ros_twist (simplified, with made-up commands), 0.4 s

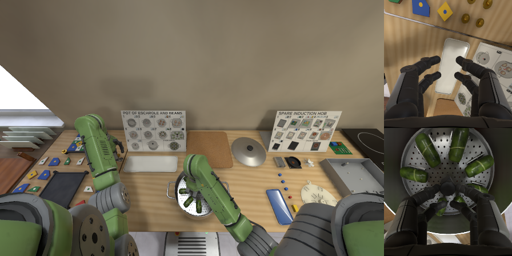R 307 -14 132, 0 0 -100, -89 45 0, 27, tips 19 -21 147, 18 21 147, -18 11 143, -18 -11 144. L 453 407 190, 0 0 -100, 98 21 0, 29, tips 19 22 146, 18 -23 146, -18 -22 146, -18 22 146. Base. Head 0 49. Camera 111 2 823, 65 0 -76, 0 -100 0

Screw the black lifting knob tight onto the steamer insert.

right_twist: {linear: {x: 0.020, y: -0.025, z: -0.001}, angular: {x: 0.00, y: -0.02, z: -1.85}}
right_gripper: {position: 0.012}
right_thumb: {thumb_x: -0.001, thumb_y: 0.010, thumb_z: -0.003}
right_index: {index_x: 0.000, index_y: -0.012, index_z: -0.005}
right_middle: {middle_x: 0.000, middle_y: -0.011, middle_z: -0.005}
right_ring: {ring_x: 0.000, ring_y: 0.013, ring_z: -0.004}
left_twist: {linear: {x: 0.000, y: 0.001, z: 0.000}, angular: {x: 0.00, y: 0.00, z: 0.00}}
left_gripper: {position: 0.029}
left_thumb: {thumb_x: 0.000, thumb_y: 0.000, thumb_z: 0.000}
left_index: {index_x: 0.000, index_y: 0.000, index_z: 0.000}
left_middle: {middle_x: 0.000, middle_y: 0.000, middle_z: 0.000}
left_ring: {ring_x: 0.000, ring_y: 0.000, ring_z: 0.000}
cmd_vel: {linear: {x: 0.000, y: 0.000}, angular: {z: 0.000}}
head: {pan: 0.00, tilt: 0.00}
